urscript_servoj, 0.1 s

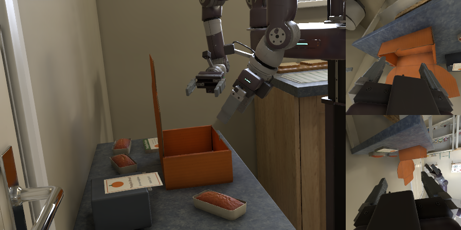R joints 89 74 11 106 -127 -68 168, 230 -343 132, 73 63 -26, -66 75 -4, 94. L joints -2 15 59 105 123 36 2, 375 68 155, 32 -50 -81, 84 55 -1, 94. Torso joints 838. Base. Camera 932 936 398, -40 -89 -23, -90 43 -9
servoj([1.5495, 1.2966, 0.1884, 1.8572, -2.2088, -1.1852, 2.9281]) # right
rq_move(0) # right
servoj([-0.0338, 0.2669, 1.0239, 1.8329, 2.1552, 0.6238, 0.0382]) # left
rq_move(0) # left
set_torso([0.838])
set_base([0.000, 0.000, 0.0000])

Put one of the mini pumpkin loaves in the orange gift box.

servoj([1.5072, 1.2993, 0.1889, 1.8400, -2.1999, -1.1973, 2.8477]) # right
servoj([0.0001, 0.2805, 1.0254, 1.8053, 2.0895, 0.6180, -0.0308]) # left
set_base([0.000, 0.000, 0.0002])
